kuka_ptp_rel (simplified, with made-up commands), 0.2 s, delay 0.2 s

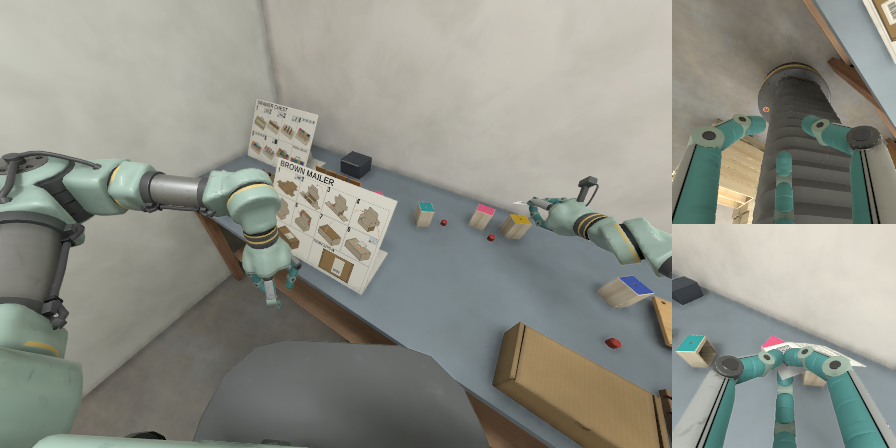R joints 65 77 -79 87 -143 14 -17, 631 -547 212, 92 1 -39, -18 -87 -46, 2, tips 0 -9 145, 8 4 145, -7 5 146. L joints 95 40 -100 127 -111 98 8, 347 149 171, -16 -3 -99, 68 -73 -9, 44, tips 0 30 146, 26 -15 146, -26 -15 146. Torso joints 374. Base. Head 3 45. Camera 104 3 631, 71 4 -70, 5 -100 0

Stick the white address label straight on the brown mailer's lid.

R: PTP_REL {A1 -0.13, A2 0.13, A3 0.31, A4 0.43, A5 -0.50, A6 0.39, A7 0.21}
R: GRIP(0.3)
L: PTP_REL {A1 0.00, A2 0.28, A3 0.00, A4 0.21, A5 -0.03, A6 -0.06, A7 -0.04}
L: GRIP(44.1)
SET_base({forward -22.0, left -27.3, turn_left -4.58})
